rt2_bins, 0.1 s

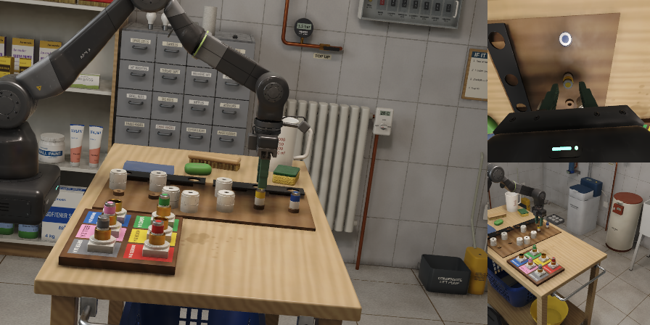R 683 -60 930, 0 0 -100, 0 -100 0, 40. Base. Camera 502 -1957 1447, 7 97 -24, 99 -4 10

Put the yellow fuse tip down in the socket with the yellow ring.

0 128 128 124 128 128 128 162 128 128 128
